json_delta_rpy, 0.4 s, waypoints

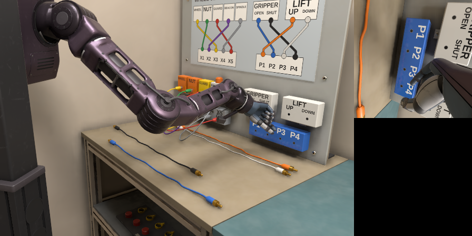R 328 -681 102, -20 -76 -62, 98 -21 -6, 17, tips 13 19 104, 12 60 105, 5 37 62, -8 34 55, -18 33 50. Base. Camera -652 -627 408, 93 25 -28, 26 -97 1

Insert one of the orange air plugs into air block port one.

{"arm": {"position": {"x": -61.7, "y": -45.1, "z": -50.8}, "rotation": {"roll": 1.2, "pitch": -3.4, "yaw": -18.0}, "grip": 0.20, "index": {"index_x": -0.3, "index_y": 0.0, "index_z": -0.1}, "middle": {"middle_x": -0.1, "middle_y": 0.3, "middle_z": 0.2}, "ring": {"ring_x": 0.0, "ring_y": 0.4, "ring_z": -0.4}, "little": {"little_x": 0.1, "little_y": 0.0, "little_z": 0.1}}}
